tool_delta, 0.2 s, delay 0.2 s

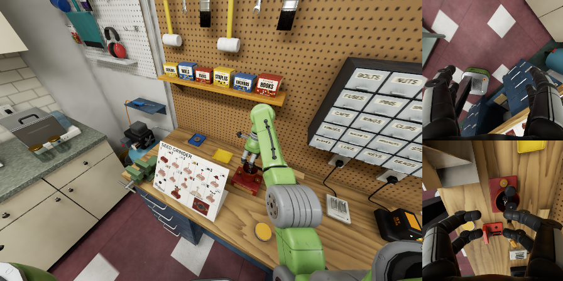R 190 533 455, 0 100 0, 57 0 82, 34, tips 18 -25 131, 18 25 131, -18 25 131, -18 -25 131. L -673 551 35, 0 100 0, -19 0 98, 126, tips 18 74 147, 18 -74 147, -18 -74 147, -18 74 147. Base. Head -2 42. Camera 803, 0 66 75, 100 0 0

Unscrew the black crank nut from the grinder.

R500500500500500500501i500500500m500500500r500501500 L500500500500500500500 B519442540
